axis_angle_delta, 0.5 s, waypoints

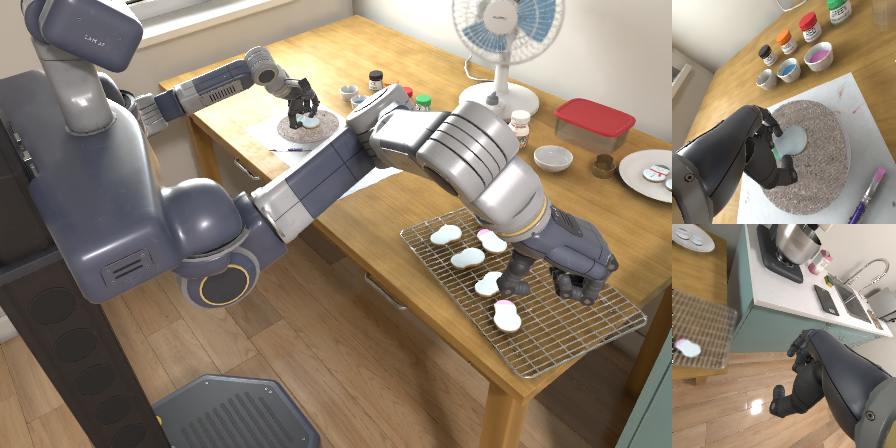R 348 -539 291, 0 0 -100, 82 -57 -1, 32, tips 15 15 108, 15 80 110, 6 43 74, -10 40 66, -21 39 59. L 593 383 15, 0 0 -100, -94 -33 0, 19, tips 16 -23 107, 17 -70 108, 6 -44 67, -10 -42 59, -22 -40 54. Camera -77 -774 778, 41 65 -64, 81 -59 -7

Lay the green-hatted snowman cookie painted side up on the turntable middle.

right position: 0.0 0.0 0.0; rotation: 0.96 0.26 0.04 0.1; gripper: 3.2; thumb: 0.0 0.0 0.0; index: 0.0 0.0 0.0; middle: 0.0 0.0 0.0; ring: 0.0 0.0 -0.1; little: 0.0 0.1 -0.1
left position: 0.0 0.0 -0.1; gripper: 2.4; thumb: 0.0 0.4 0.1; index: 0.0 -0.4 0.0; middle: 0.0 0.0 0.0; ring: 0.0 0.0 0.0; little: 0.0 0.0 0.0
